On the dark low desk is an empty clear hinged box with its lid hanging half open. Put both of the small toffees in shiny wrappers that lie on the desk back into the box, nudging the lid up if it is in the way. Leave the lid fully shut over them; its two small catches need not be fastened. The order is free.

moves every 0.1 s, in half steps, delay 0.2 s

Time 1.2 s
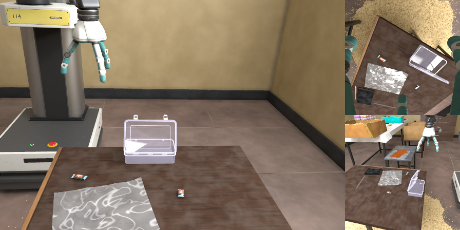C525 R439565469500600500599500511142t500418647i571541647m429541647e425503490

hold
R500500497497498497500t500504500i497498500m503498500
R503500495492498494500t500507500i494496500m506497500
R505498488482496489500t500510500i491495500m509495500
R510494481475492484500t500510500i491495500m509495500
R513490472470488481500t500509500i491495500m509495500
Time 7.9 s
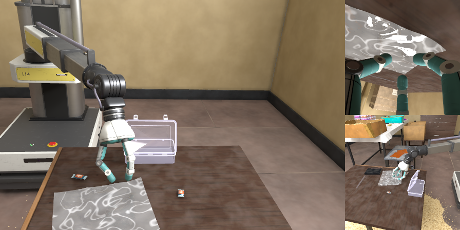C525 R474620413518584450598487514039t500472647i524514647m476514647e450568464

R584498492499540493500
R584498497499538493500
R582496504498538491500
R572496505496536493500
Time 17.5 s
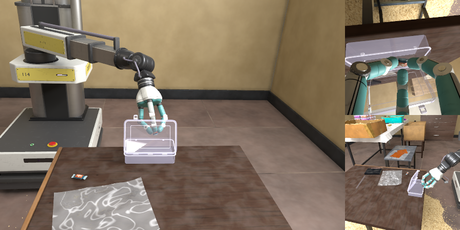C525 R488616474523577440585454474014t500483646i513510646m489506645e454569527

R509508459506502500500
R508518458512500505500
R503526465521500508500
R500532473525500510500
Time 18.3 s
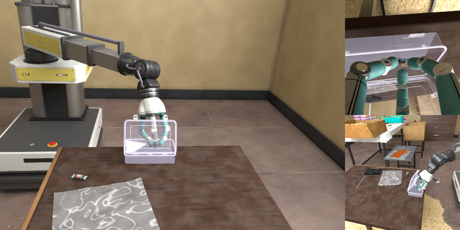C525 R490624463515590459588469464014t500483646i513510646m489506645e462569505

R500510497512500505500i499498500
R499506499505500503500t500501500i500499500
R499502499t500499500i501500500
Rm499501500
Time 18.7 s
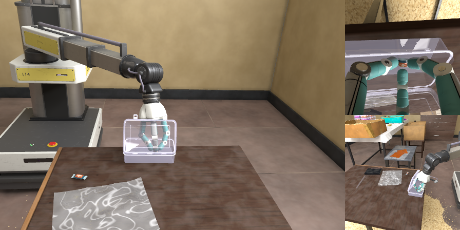C525 R489627463512594469589476462015t500484646i514510646m489506645e464569500

Rt500498500i501500499
Rm498501500
Rt500497500i502501500m497501500
Rt500497500
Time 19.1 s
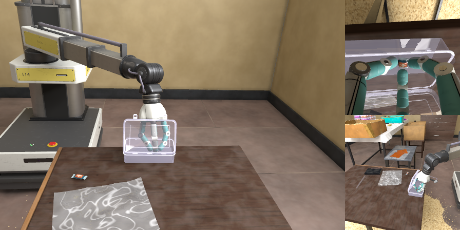C525 R489627463511594469589476462017t500482646i515511645m488507645e464569499

Rt500497500i501501500
Rm499501500
hold
hold
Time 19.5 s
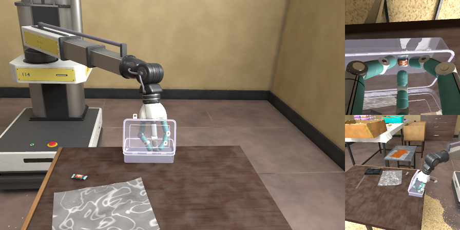C525 R489627463511594469589476462022t500479646i516511646m486508645e464569500

hold
R500496503496502498500
R501490507489502494500
R501482510481504490500
R499474511474504489500t500501500
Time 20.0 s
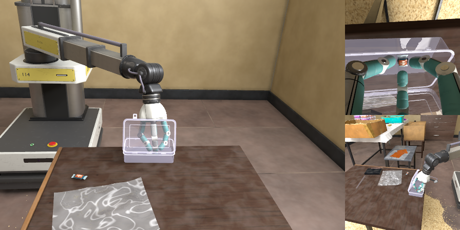C525 R489626463512594467589475461022t500479646i516512645m486508645e463569502

R499468514471502489500m499501500
R499466520471500489500t500498500i503501501m496503501
R498468531474500491500t500494500i507502501m492505501
R495470542476502492500t500493501i507502501m491505502
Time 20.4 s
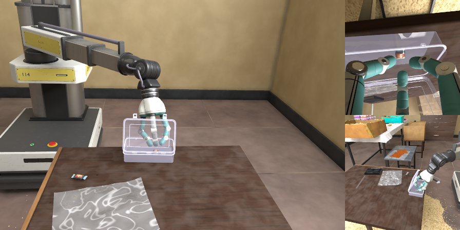C525 R490621465518585451586461465022t500479646i516512645m486509645e459568514

R479472543479504489500t500495500
R460474539484506485500i503501500
R436480531490510482500t500499500
R420486521497514481500
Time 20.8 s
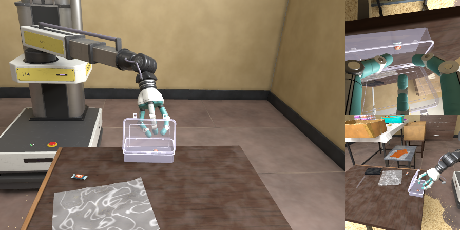C525 R487614473523575438582451471038t500473647i523514647m477514647e451568528

R412494501504516480500
R412500482510516481500
R412508458514516482500
R413514441517518482500
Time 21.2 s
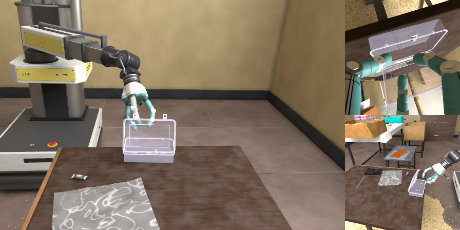C525 R471612475526571434571440464039t500472647i524514646m476514647e434568531

R419516428519518483500
R426518421521518484500
R434518414523520487500
R444518408522522488500
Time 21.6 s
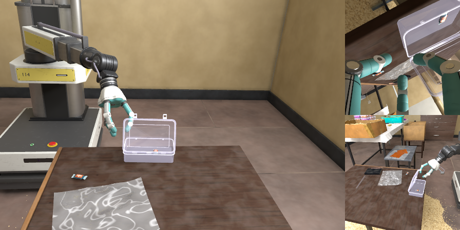C525 R454615463528575440558437449039t500472647i524514646m476514647e419569517

R454518401523522490500
R463520399525522491500
R471522402524522494500
R479522411524522497500
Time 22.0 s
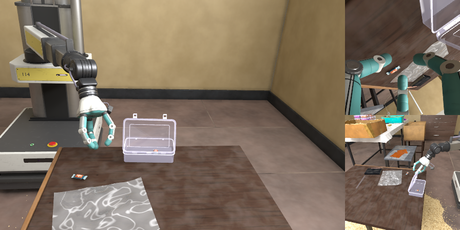C525 R443619444526582449544443431039t500472647i524514646m476514647e413568494

R487518431520516498500
R490512453514512498500
R496506477507506499500
hold
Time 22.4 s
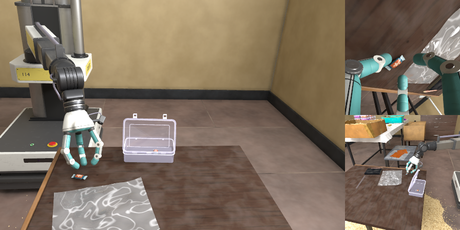C525 R439623428522589459533454418039t500472647i524514646m476514647e414568474

hold
hold
R500502500501500501500
R501506499505500506500
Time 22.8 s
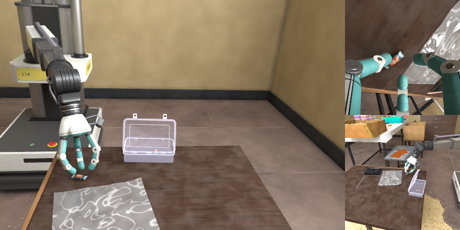C525 R439623426522589461531456416039t500472647i524514646m476514647e414568473

R503510497510500508500
R506512497512500508500
R503512497512500508500
R503512497512500508500
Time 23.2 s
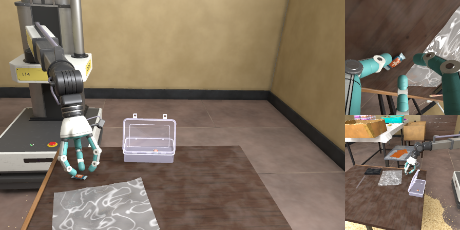C525 R439625426518592466533462414039t500472647i524514646m476514647e416568470

R501512499515500508500
R501512499516500509500
R500500500500500500500
hold
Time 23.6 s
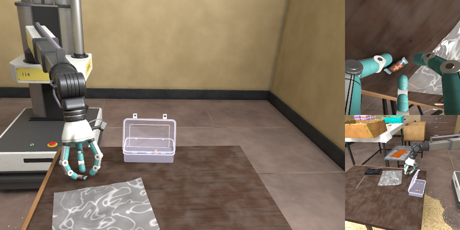C525 R439628426512596475535473410038t500474646i524514646m476514647e420569464

Rt500497501
hold
Rt500498501
Rt500498501
hold
R500498500t500497501
R500496500
hold
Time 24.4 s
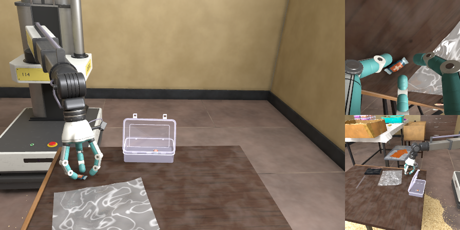C525 R439627426514595473534470411039t500473646i524514646m476514647e419569465

hold
Rt500501500
Rt500502500
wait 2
R500502497504500502500
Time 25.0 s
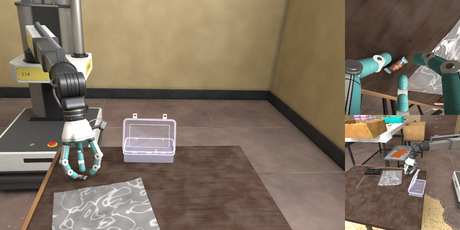C525 R439627426514595472534469411039t500472647i524514646m476514647e419568466

R500506497510500505500
R502510496518500508500
R502512496525500513500t500499500
R503512495526500514500
R505510493526500514500t500495501
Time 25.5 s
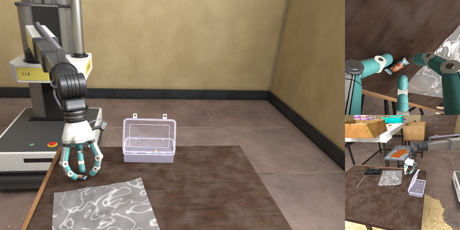C525 R439628426510598481535479409037t500475646i524514646m476514647e422568459

R502506493521500511500t500494502
R503504495514500506500t500496502i499499500m502499500
R501502499508500503500t500501502i496498500m505498500
R500502500t500506502i493497501m508497501
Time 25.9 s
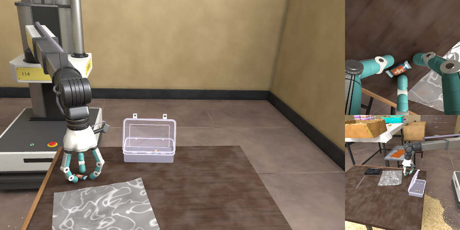C525 R439629426501600497536497407037t500475645i524513646m476513646e428568449

Rt500509501i490495501m510496501
Rt500510500i490495500m510495500
Rt500503499i497498499m503498499
Rt500507498i493496497m507495497
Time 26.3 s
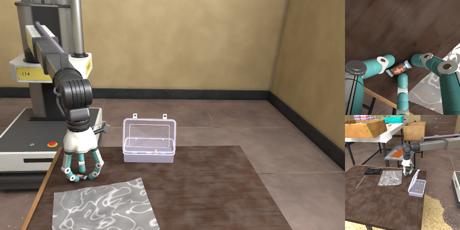C525 R439629426500600500536500407025t500479647i518511647m483511647e428568448

Rt500509496i489494494m511493494
Rt500510496i489493494
hold
Ri492495496
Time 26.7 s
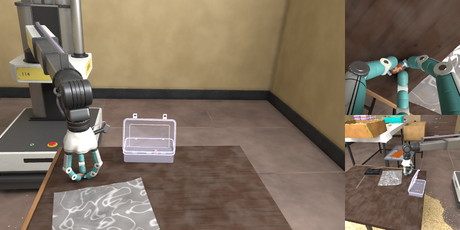C525 R439629426499600501536501407016t500483646i513508645m487508645e428568448

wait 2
R502502496490500495500
R501500499485500492500
R500498500475500487500
R500494500468500483500
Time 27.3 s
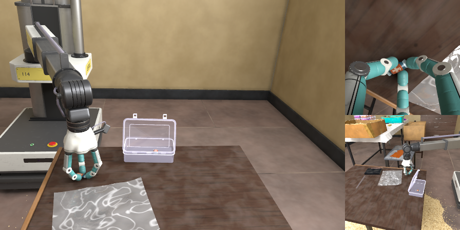C525 R439629426501600498536498407016t500483645i513508645m487508645e427568451

R499488499463500480500
R499480499463500480500
R500472506463500480500t500507498i493496497m507494496
R502466517463496482500t500505498i494498497m506495497
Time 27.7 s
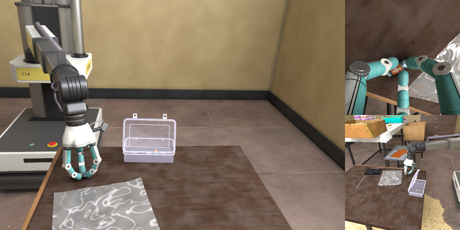C525 R439628426512597477535474410016t500484645i514508645m487509645e419568464

R506464537464492487500
R514464557466486493500
R524468581470480500500i495497498
R531474598471476507500
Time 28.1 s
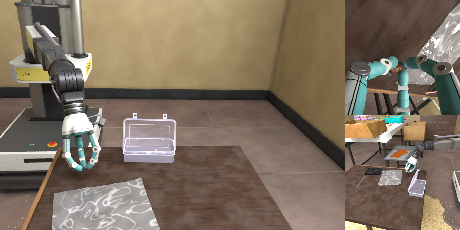C525 R440621430524586455534449421016t500483646i513508645m487509646e414568483

R541480608474474513500
R548484607476474516500
R558486601479474519500
R569488594480476520500
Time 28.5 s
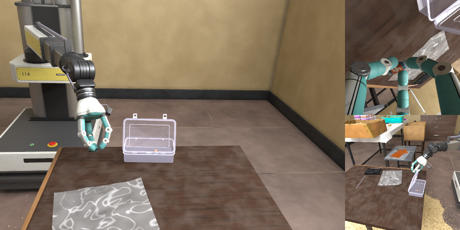C525 R448616449528578443549438439016t500483646i514508645m487509646e417568508

R575490581483478520500
R553496550489486515500
R522500518
R501500501500498500500
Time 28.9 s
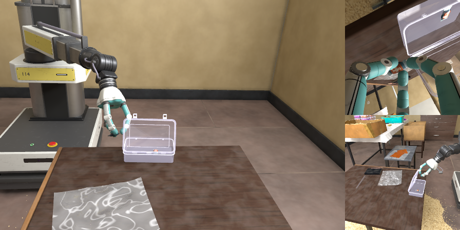C525 R461613467527574438566439456016t500483646i514508645m487509646e428568524

hold
hold
R508500506500498503500
R519500515497496505500
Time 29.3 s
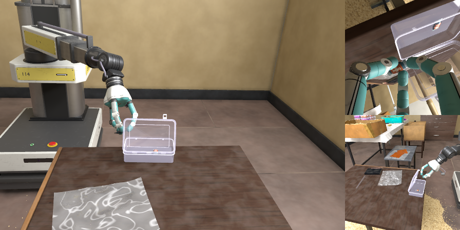C525 R462613468527574438568440458016t500483646i514508645m487509646e428568524

R535500525495492510500
R545500529495488512500
R555504531496486517500
R558506529498486518500
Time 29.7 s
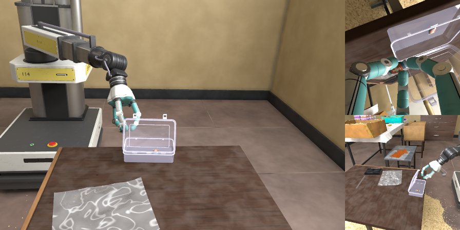C525 R467613472526574437572442462016t500483646i514508645m487509646e434568528

R553510520502488517500
R542510508502490514500
R528508489502494509500
R516504475501496504500
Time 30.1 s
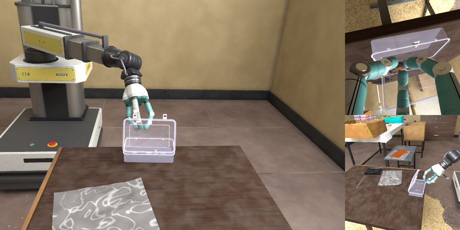C525 R478615477522576439582451469016t500483646i514508645m487509646e446568530

R503506462504498502500
R500512455508500503500
R500522455518500505500
R502530463525500507500i494498497m506494496
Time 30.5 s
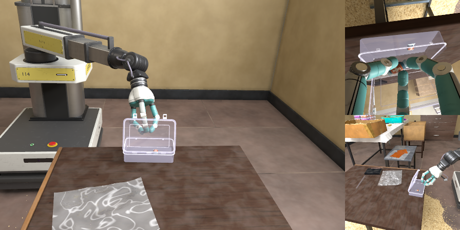C525 R481616471521578441584455470016t500483646i514508645m487509646e449568522

R500534473531500510500
R500532482532500512500
R499528487529500511500
R499522490528500510500
